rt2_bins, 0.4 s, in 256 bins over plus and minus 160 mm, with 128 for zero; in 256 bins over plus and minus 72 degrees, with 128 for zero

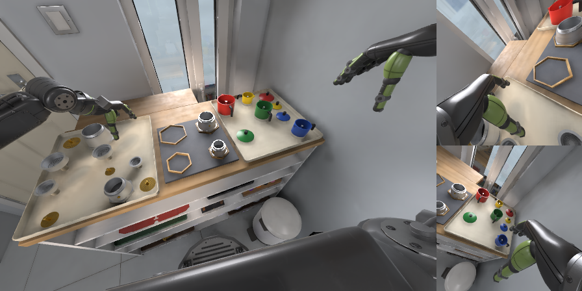R 343 -410 313, 0 0 -100, 100 0 0, 96, tips 15 -12 123, 21 106 124, 4 106 125, -13 107 122, -28 104 102. L 576 251 117, 1 -2 -100, -94 33 -1, 96, tips 15 13 123, 23 -104 125, 6 -106 126, -10 -40 66, -21 -39 60. Base. Camera 97 -16 501, 62 -13 -77, -20 -98 0

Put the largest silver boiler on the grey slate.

0 128 128 128 128 128 128 0 128 128 128 128 128 128 128 128 128 128 128 128 128 128 128 154 201 132 128 127 147 0 128 128 128 128 128 128 128 128 128 128 128 128 128 128 128 128 128 128
